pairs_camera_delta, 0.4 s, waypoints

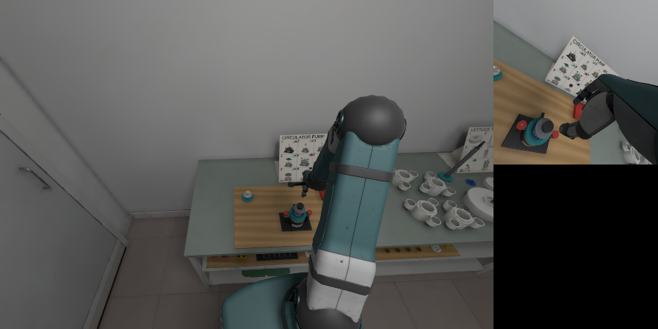R 251 108 910, 0 68 73, 25 -71 66, 29, tips 15 16 124, 15 77 125, 6 44 74. Camera 1807, 0 -68 -73

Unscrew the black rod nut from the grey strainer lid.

position x=+10 y=+68 z=+76 rotation rx=-0.1 ry=+0.5 rz=+0.3 grip=+1 thumb thumb_x=+0 thumb_y=+0 thumb_z=+0 index index_x=+0 index_y=+0 index_z=+0 middle middle_x=+0 middle_y=+0 middle_z=+1
